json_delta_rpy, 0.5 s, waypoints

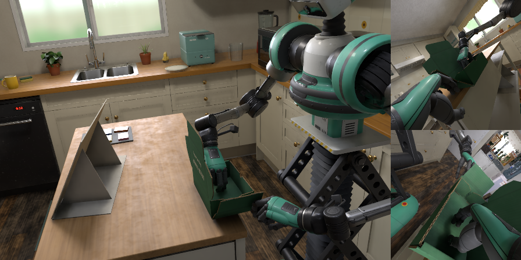R 369 -54 878, 7 -1 -100, -6 100 -2, 26, tips 15 26 124, 24 67 125, 7 67 125, -10 40 66, -22 39 59. L 290 172 883, 34 -51 -79, -54 58 -61, 38, tips 15 -21 124, 23 -73 125, 6 -75 125, -10 -40 65, -21 -39 59. Base. Camera 602 919 1516, -16 -91 -39, -98 20 -8

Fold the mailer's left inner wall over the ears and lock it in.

{"right": {"position": {"x": 1.7, "y": -0.4, "z": -13.6}, "rotation": {"roll": -1.2, "pitch": -0.2, "yaw": -0.4}, "grip": 0.39, "thumb": {"thumb_x": 0.7, "thumb_y": 0.0, "thumb_z": 0.0}, "index": {"index_x": 1.0, "index_y": 23.7, "index_z": 1.8}, "ring": {"ring_x": -0.1, "ring_y": 0.2, "ring_z": 0.1}, "little": {"little_x": 0.3, "little_y": 0.1, "little_z": -0.3}}, "left": {"position": {"x": 19.4, "y": -39.1, "z": 58.3}, "rotation": {"roll": 10.1, "pitch": 6.8, "yaw": -14.4}, "grip": 0.45, "thumb": {"thumb_x": 0.1, "thumb_y": 2.5, "thumb_z": 0.4}, "index": {"index_x": 0.8, "index_y": -2.7, "index_z": 0.7}, "middle": {"middle_x": 0.0, "middle_y": -1.5, "middle_z": 0.2}, "ring": {"ring_x": -0.1, "ring_y": 0.0, "ring_z": 0.3}, "little": {"little_x": 0.1, "little_y": 0.4, "little_z": 0.8}}}
